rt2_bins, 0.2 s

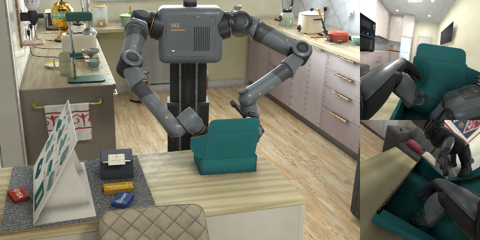R 519 76 899, 0 0 -100, -7 100 0, 44, tips 17 16 123, 26 76 124, 6 77 124, -13 40 67. L 540 178 1000, 65 -53 -55, -76 -52 -40, 44, tips 17 -17 123, 26 -76 125, 6 -77 124, -13 -40 67. Base. Camera 2189 -116 1686, -94 3 -34, 3 100 0

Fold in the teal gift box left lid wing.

0 128 128 128 128 128 128 119 128 128 128 129 129 129 128 128 128 128 128 128 111 138 132 125 144 110 137 128 128 128 128 128 128 128 128 128 128 128 128 128 128 128
